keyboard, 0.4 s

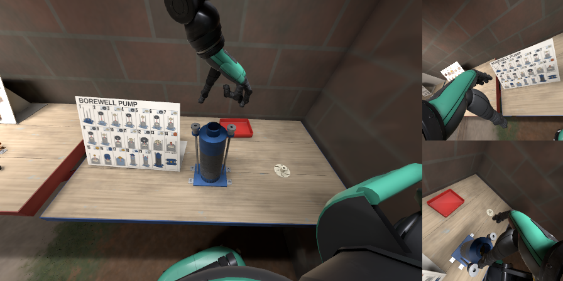R 40 208 358, -11 99 3, 98 11 16, 96, tips 15 -12 123, 23 106 124, 6 106 125, -10 40 66, -21 38 60. L -361 98 185, 0 100 0, 34 0 -94, 96, tips 15 12 123, 21 -106 124, 4 -106 125, -13 -107 122, -28 -104 102. Base. Head -20 40. Camera 1308, 3 72 69, 100 -4 0

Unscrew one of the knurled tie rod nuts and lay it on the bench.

R> d25 r6 s23 k2 e12 l4
